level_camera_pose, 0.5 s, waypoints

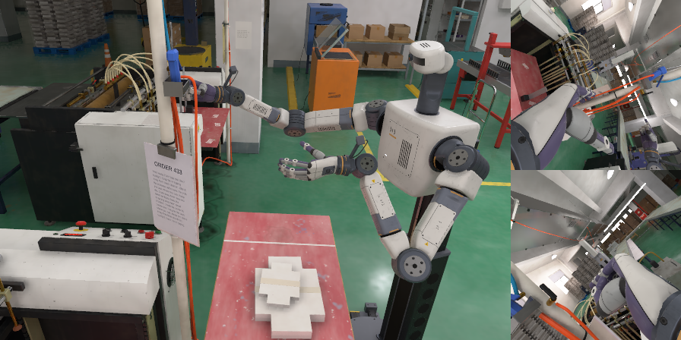R -241 399 1318, -40 -10 -91, -88 -25 42, 0, tips 21 44 80, 18 48 125, 6 44 74, -10 40 66, -22 39 60. L 127 527 1100, -80 -17 58, 60 -18 78, 96, tips 15 12 123, 21 -106 124, 4 -106 125, -13 -107 122, -28 -104 102. Base. Camera 1957, 1 47 88, 100 -2 0
R440600580460490409412475542000t500500500i500500500m500500500r500500500l500500500 L532632525420483558560482578096t500500500i500500500m500500500r500500500l500500500 B500500500

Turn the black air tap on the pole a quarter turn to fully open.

R433576560449496414427449546000i500501500m500500501
